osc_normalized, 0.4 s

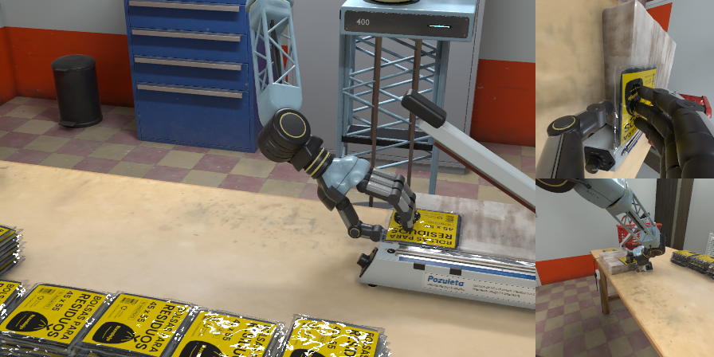R 881 140 67, -1 81 -59, 0 59 81, 36, tips 0 -32 176, 30 30 178, 0 28 178, -30 29 178. Camera 2110 263 771, -86 -27 -44, -29 96 -2

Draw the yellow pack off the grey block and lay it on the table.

[0.002, -0.019, 0.053, 0.011, 0.003, 0.003, 0.74, 0.000, 0.036, -0.001, 0.000, -0.030, 0.000, 0.000, -0.044, 0.000, 0.000, -0.038, 0.000]
